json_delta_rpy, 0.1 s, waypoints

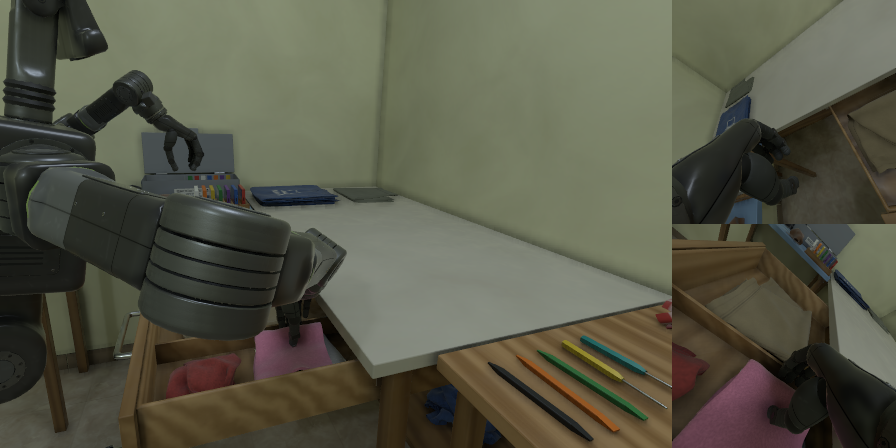R 397 -246 745, 1 5 -100, 28 96 5, 42, tips 15 16 124, 21 73 125, 4 73 126, -12 74 122, -27 76 109. L 379 271 1004, 0 0 -100, -100 9 0, 31, tips 15 -24 124, 21 -70 125, 4 -70 126, -12 -70 122, -28 -72 109. Base. Camera 52 -807 1139, 61 75 -26, 78 -62 4

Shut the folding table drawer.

{"right": {"position": {"x": -0.1, "y": 1.8, "z": -0.1}, "rotation": {"roll": -0.7, "pitch": -0.2, "yaw": 0.0}, "grip": 0.38, "thumb": {"thumb_x": 0.1, "thumb_y": 5.1, "thumb_z": 0.1}, "index": {"index_x": 0.1, "index_y": 0.2, "index_z": 0.1}, "middle": {"middle_x": -0.1, "middle_y": 0.5, "middle_z": 0.1}, "ring": {"ring_x": 0.0, "ring_y": 0.1, "ring_z": 0.0}, "little": {"little_x": 0.1, "little_y": -0.2, "little_z": 0.1}}, "left": {"position": {"x": 0.2, "y": 0.3, "z": -0.1}, "rotation": {"roll": -0.1, "pitch": 0.0, "yaw": 0.4}, "thumb": {"thumb_x": -0.1, "thumb_y": 0.4, "thumb_z": 0.0}, "index": {"index_x": 0.0, "index_y": -0.5, "index_z": 0.1}, "ring": {"ring_x": 0.2, "ring_y": 0.3, "ring_z": -0.1}, "little": {"little_x": -0.1, "little_y": -0.1, "little_z": 0.1}}, "base": {"forward": 0.1, "left": 0.0, "turn_left": 0.0}}
